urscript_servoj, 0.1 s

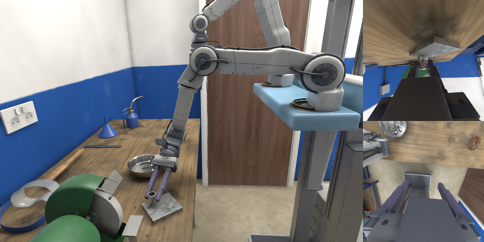R joints -16 12 114 0 54 15, 628 -89 1220, 0 0 -100, 0 -100 0, 80. L joints -11 76 87 -85 60 -19, 771 304 943, 23 83 -50, -96 27 0, 26. Torso joints 893. Camera 602 857 1379, 11 -94 -32, -99 -10 -5
servoj([-0.2706, 0.2127, 1.9876, 0.0000, 0.9413, 0.2703]) # right
rq_move(0) # right
servoj([-0.1891, 1.3332, 1.5260, -1.4855, 1.0453, -0.3263]) # left
rq_move(172) # left
set_torso([0.893])

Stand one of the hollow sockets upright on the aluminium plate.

servoj([-0.1890, 1.3497, 1.5124, -1.4883, 1.0450, -0.3217]) # left
rq_move(255) # left
